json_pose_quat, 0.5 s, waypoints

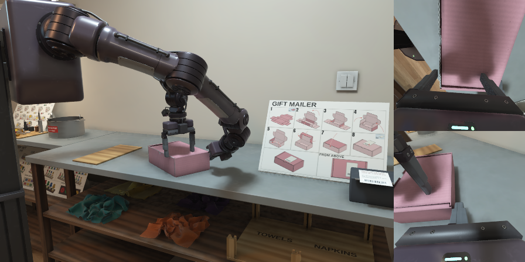R 592 -143 48, 8 82 -57, 100 -10 1, 0. L 473 -96 85, 2 0 -100, 100 -9 2, 103. Base. Camera -149 -1012 378, 60 78 -19, 79 -62 -2
{"right": {"position": [0.592, -0.143, 0.048], "rotation": [0.310, -0.656, -0.595, -0.345], "gripper": 0.000}, "left": {"position": [0.473, -0.096, 0.085], "rotation": [0.009, 0.739, 0.674, 0.008], "gripper": 0.103}, "base": [0.000, 0.000, 0.000]}

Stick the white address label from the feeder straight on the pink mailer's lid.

{"right": {"position": [0.558, -0.206, 0.100], "rotation": [0.208, -0.696, -0.597, -0.340], "gripper": 0.025}, "left": {"position": [0.476, -0.046, 0.133], "rotation": [0.020, 0.749, 0.661, -0.027], "gripper": 0.090}}
